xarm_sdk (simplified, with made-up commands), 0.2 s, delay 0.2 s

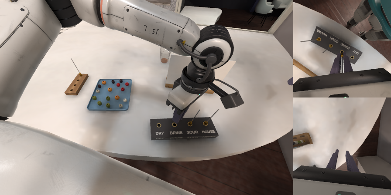R 599 -396 177, 0 0 -100, -24 -97 0, 30. L 363 -15 91, 0 1 -100, -87 50 1, 11. Base. Head 20 51. Camera 142 26 444, 60 22 -77, 34 -94 0
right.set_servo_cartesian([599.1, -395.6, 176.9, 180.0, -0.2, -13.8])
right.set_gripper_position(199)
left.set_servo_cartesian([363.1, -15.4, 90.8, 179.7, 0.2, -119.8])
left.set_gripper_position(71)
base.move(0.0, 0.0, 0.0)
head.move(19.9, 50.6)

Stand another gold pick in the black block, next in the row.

right.set_servo_cartesian([599.0, -395.3, 177.2, 180.0, -0.2, -13.7])
left.set_servo_cartesian([363.6, -15.7, 85.5, 179.9, 0.1, -119.7])
left.set_gripper_position(0)
base.move(0.0, 0.1, 0.0)
